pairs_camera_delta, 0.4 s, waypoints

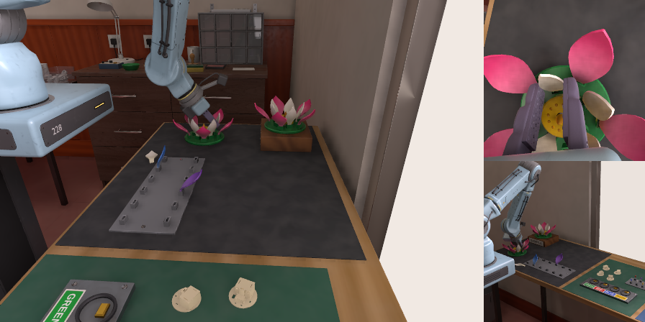R -76 -106 849, 55 62 56, 38 40 -83, 21. Camera 324, 0 -90 -44

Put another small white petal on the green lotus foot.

position x=-1 y=+1 z=-1 rotation rx=-0.6 ry=-0.4 rz=+0.9 grip=+10
